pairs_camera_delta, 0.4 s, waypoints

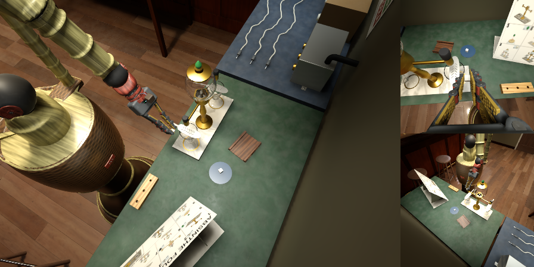R -119 -22 927, 58 62 54, -51 78 -36, 15. Base. Camera 1862, -6 -44 -89

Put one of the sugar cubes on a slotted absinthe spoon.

position x=+13 y=-115 z=+40 rotation rx=-0.7 ry=+0.5 rz=-0.9 grip=-15 | base forward=+0 left=+0 turn_left=+0.0
